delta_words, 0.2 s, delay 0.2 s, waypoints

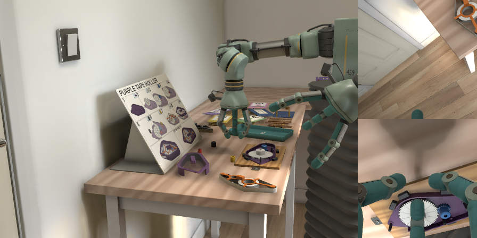R 173 369 1323, 1 100 1, 94 -1 35, 31, tips 0 -24 146, 20 12 146, -20 12 146. L 254 239 857, -70 64 32, 47 8 88, 142, tips 0 82 147, 71 -41 147, -71 -41 147. Base. Camera 441, -1 23 97, 100 4 0

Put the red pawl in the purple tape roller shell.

R left 66 down 1 away 10 ccw 30 close 1t500500500i500500500m500500500 L right 0 tipaway 0 B500500500
